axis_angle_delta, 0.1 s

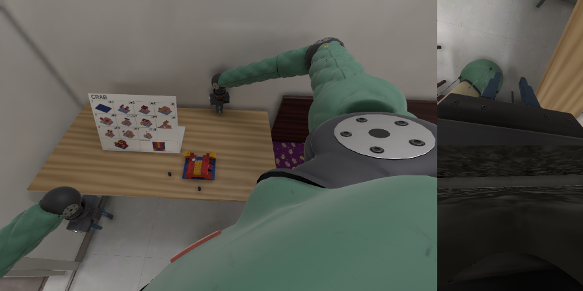R 760 -579 748, 0 0 -100, -50 -87 0, 14. L 521 186 832, 0 0 -100, 74 -68 0, 40. Head -39 54. Camera 119 -49 1551, 44 -37 -82, -63 -78 0

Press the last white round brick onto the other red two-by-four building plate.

right position: -2.2 2.7 1.6; rotation: 0.01 0.01 1.00 15.1; gripper: 0.0
left position: 0.0 0.0 0.0
head: 0.1 0.0
